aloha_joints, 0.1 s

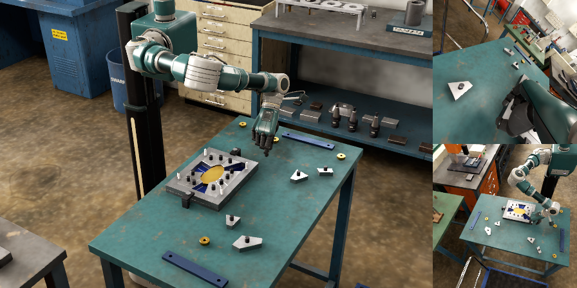R joints 99 25 -116 99 -100 101 -25, 517 -128 85, -1 -1 -100, 13 -99 0, 14, tips 15 26 124, 15 68 126, 7 43 74, -10 41 66, -22 39 59. Torso joints 702. Base. Camera 1051 -1426 993, -42 74 -53, 88 48 -3
[1.732, 0.444, -2.027, 1.730, -1.751, 1.764, -0.440, 0.15, 0.015, 0.026, 0.124, 0.015, 0.068, 0.126, 0.007, 0.043, 0.074, -0.010, 0.041, 0.066, -0.022, 0.039, 0.059, 0.702, 0.000, 0.000, 0.000]

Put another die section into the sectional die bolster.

[1.707, 0.339, -2.019, 1.501, -1.792, 1.712, -0.619, 0.15, 0.015, 0.026, 0.124, 0.014, 0.067, 0.126, 0.007, 0.043, 0.074, -0.010, 0.040, 0.065, -0.022, 0.039, 0.060, 0.702, 0.000, 0.000, 0.000]
